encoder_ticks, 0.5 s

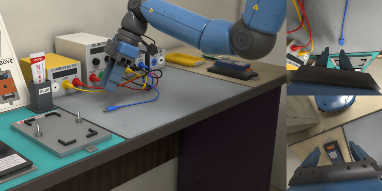R joints -19 9 106 0 -115 19, 453 -86 102, 0 0 -100, 0 100 0, 94. L joints 14 11 92 -23 -91 60, 512 414 64, 10 43 -90, -98 22 0, 35. Torso joints 792. Base. Camera -398 921 400, 78 -53 -33, -56 -83 0
1829,2148,3259,2048,737,2266,94,2208,2173,3100,1787,1012,2733,35,792,0,0,2048

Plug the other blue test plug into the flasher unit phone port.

1830,2147,3259,2048,738,2266,94,2197,2164,3085,1750,972,2888,35,792,0,0,2048
